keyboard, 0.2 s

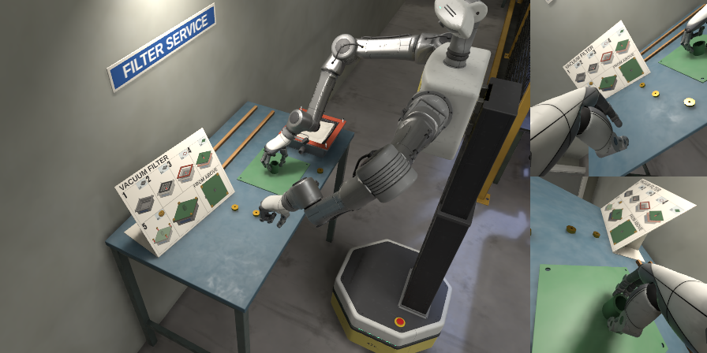R 47 1212 1386, 0 100 0, -96 0 -29, 36, tips 14 25 134, 26 77 136, 7 78 135, -11 43 71. L 33 1077 944, 0 100 0, 88 0 -47, 9, tips 16 -33 134, 16 -69 135, 7 -47 80, -11 -44 71. Base. Camera 1250, 0 68 74, 100 0 0

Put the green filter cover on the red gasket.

R> x5 thumb 1 4 0 index -1 3 0 middle 0 4 0 L> x1
